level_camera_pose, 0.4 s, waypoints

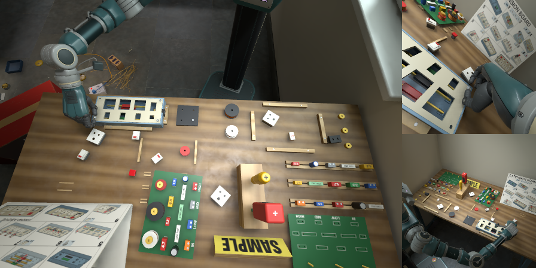R -388 626 273, 1 100 -8, 10 -8 -99, 7, tips 18 31 107, 18 64 108, 7 43 74, -10 40 66, -21 39 60. Base. Camera 667, 0 95 33, 100 -1 0
R403657318501600492510492401007t500500500i500500500m500500500r500500500l500500500 B500500500

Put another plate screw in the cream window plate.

R403658318501600492510492401005t500502500i500497500 B500500501
